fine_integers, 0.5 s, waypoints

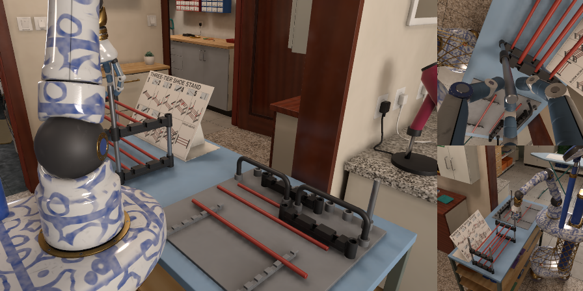R 310 395 1114, 13 0 -99, 99 0 13, 19, tips 0 -17 146, 14 9 146, -16 9 146. Base. Camera -104 -541 1366, 62 68 -40, 75 -67 2
31047,39459,111379,21537,21510,1418,1944,0,-1747,14555,1440,913,14560,-1610,940,14585,0,0,0

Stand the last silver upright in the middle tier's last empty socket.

31051,39483,113155,21537,21511,1425,2914,0,-2285,14674,1946,1111,14659,-1973,1090,14685,1,2,0
